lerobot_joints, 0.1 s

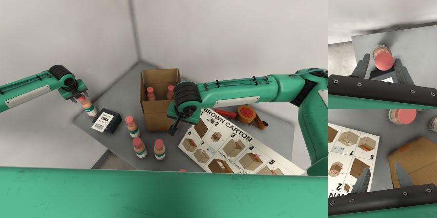R joints 76 29 -93 128 67 -94 -64, 412 -65 265, 14 -5 -99, 29 96 -1, 55. L joints 61 65 -79 96 61 -71 77, 599 478 182, 21 18 -96, 67 -74 1, 55. Torso joints 763. Base. Head 2 55. Camera 127 4 782, 56 2 -83, 3 -100 0
{"right_j1.pos": 76.4, "right_j2.pos": 28.7, "right_j3.pos": -92.7, "right_j4.pos": 127.8, "right_j5.pos": 67.4, "right_j6.pos": -94.2, "right_j7.pos": -64.0, "right_grip.pos": 50, "left_j1.pos": 61.4, "left_j2.pos": 65.4, "left_j3.pos": -79.0, "left_j4.pos": 95.5, "left_j5.pos": 60.7, "left_j6.pos": -71.4, "left_j7.pos": 77.2, "left_grip.pos": 50, "t1.pos": 763.0, "forward.pos": 0.0, "left.pos": 0.0, "turn_left.pos": 0.0, "pan.pos": 1.7, "tilt.pos": 55.4}

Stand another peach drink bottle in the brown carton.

{"right_j1.pos": 76.4, "right_j2.pos": 28.7, "right_j3.pos": -92.7, "right_j4.pos": 127.8, "right_j5.pos": 67.4, "right_j6.pos": -94.2, "right_j7.pos": -64.0, "right_grip.pos": 50, "left_j1.pos": 61.2, "left_j2.pos": 65.5, "left_j3.pos": -79.0, "left_j4.pos": 95.7, "left_j5.pos": 60.3, "left_j6.pos": -70.9, "left_j7.pos": 77.5, "left_grip.pos": 13, "t1.pos": 763.0, "forward.pos": 0.0, "left.pos": 0.1, "turn_left.pos": 0.0, "pan.pos": 1.8, "tilt.pos": 55.4}
